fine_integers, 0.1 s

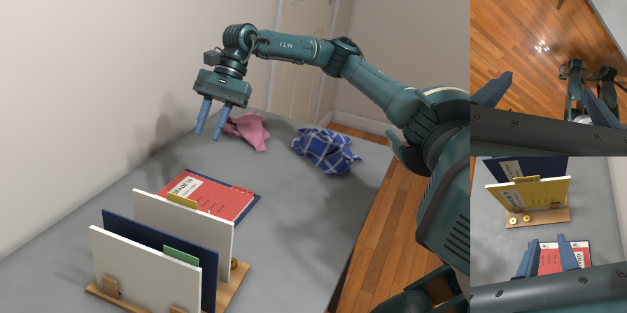R 500 -283 225, 32 50 -80, 91 -41 11, 28. L 273 390 295, 0 0 -100, 0 -100 0, 110. Base. Camera 531 490 645, -10 -85 -52, -99 8 7
50044,-28339,22529,-22988,-15457,-8363,2787,27267,38992,29541,-31412,-1,-8,11000,0,0,0

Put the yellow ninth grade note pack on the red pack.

51022,-23851,24366,-22000,-20283,-7879,2787,27275,39006,29516,-31422,0,-9,11000,-7,0,0
